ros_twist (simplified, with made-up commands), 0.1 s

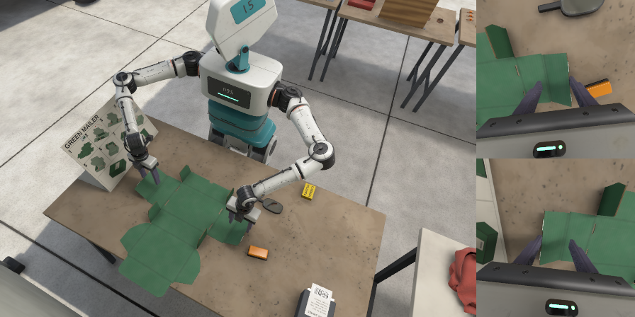R 494 -216 57, 0 6 -100, 1 100 6, 71. L 497 258 57, 1 -5 -100, 1 100 -5, 72. Base. Camera 981 451 1220, -55 -25 -80, -47 88 4

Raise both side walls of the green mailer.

right_twist: {linear: {x: 0.012, y: 0.106, z: 0.074}, angular: {x: 0.00, y: 0.00, z: 0.00}}
right_gripper: {position: 0.070}
left_twist: {linear: {x: 0.002, y: -0.111, z: 0.068}, angular: {x: 0.00, y: 0.00, z: 0.00}}
left_gripper: {position: 0.070}
cmd_vel: {linear: {x: 0.000, y: 0.000}, angular: {z: 0.00}}
